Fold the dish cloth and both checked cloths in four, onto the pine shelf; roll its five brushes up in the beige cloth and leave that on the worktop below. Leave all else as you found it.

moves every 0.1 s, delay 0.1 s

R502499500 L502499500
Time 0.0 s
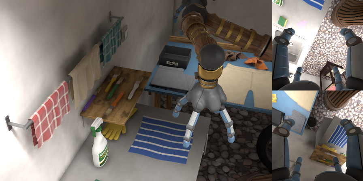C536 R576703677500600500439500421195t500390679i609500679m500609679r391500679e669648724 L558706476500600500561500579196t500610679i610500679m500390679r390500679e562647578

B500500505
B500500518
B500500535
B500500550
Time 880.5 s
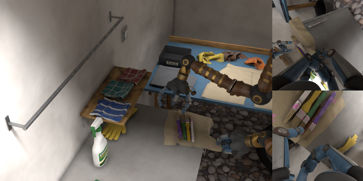C536 R548808629469592474405472514115t500425679i474500609m500560679r517500640e653755586 L608824569442563552568572490000t500508677i473500610m499490678r515500640e655747434

L501499499
R502499499
hold
hold
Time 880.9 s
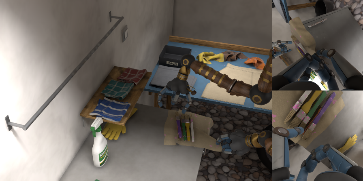C536 R548808629469591473405473515115t500425679i474500609m500560679r517500640e653755586 L608824569442563552568572490000t500508677i473500610m499490678r515500640e655747434

hold
Rt500518500m500493502 L501500499
Rt500515502m500494502
Rt500514502m500494502
Rt500513501m500493501
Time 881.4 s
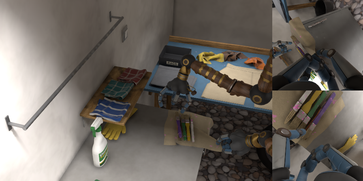C536 R548808629469591473405472515099t500437680i474500609m500556680r517500640e653755586 L609824569442563552568572490000t500508677i473500610m499490678r515500640e655747434

Rt500515500m500492501
Rt500516499m500491500
Rt500516498m500490499
Rt500512498m500489498
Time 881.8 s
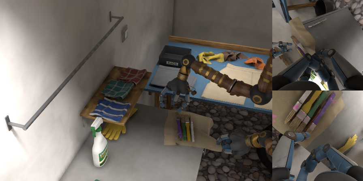C536 R548808629469591473405472515078t500451681i474500609m500549681r517500640e653755586 L609824569442563552568572490000t500508677i473500610m499490678r515500640e655747434

Rm500490498
Rm500490498
hold
Rt500502499
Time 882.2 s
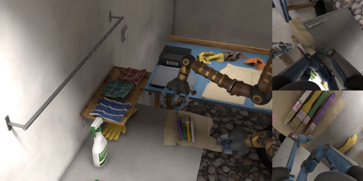C536 R548808629469591473405472515051t500465679i474500609m500536679r517500640e653755586 L609824569442563552568572490000t500508677i473500610m499490678r515500640e655747434

Rt500504498
R500499498t500504497
R497499494
R494499490
